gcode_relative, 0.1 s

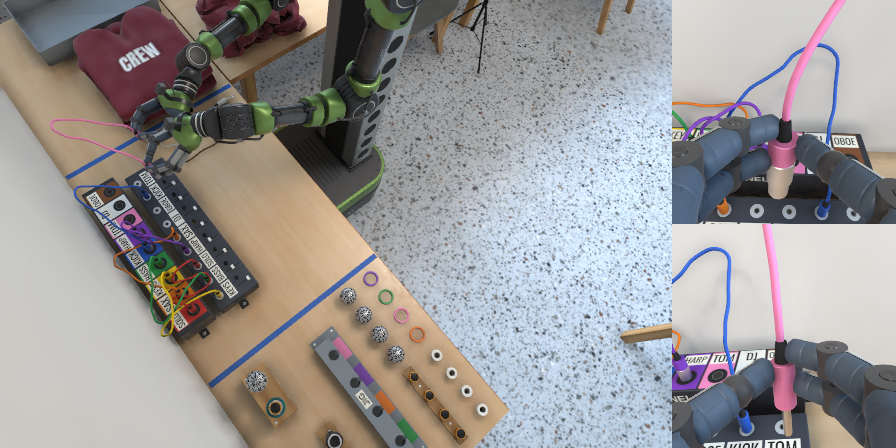R 621 -51 985, 97 1 -23, 1 -100 2, 7, tips 0 -13 144, 12 9 146, -12 12 146. L 650 85 1040, 92 0 -39, -2 -100 -5, 10, tips 0 14 145, 12 -10 146, -12 -14 145. Base. Camera 697 696 2020, -29 -22 -93, -77 63 9

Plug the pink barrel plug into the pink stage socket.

T1 G91 G1 X12.2 Y3.7 Z-7.0 A0.1 B-2.2 C0.0 S0.0
T2 G91 G1 X19.7 Y-2.9 Z-5.8 A0.0 B-2.4 C0.0 S0.0
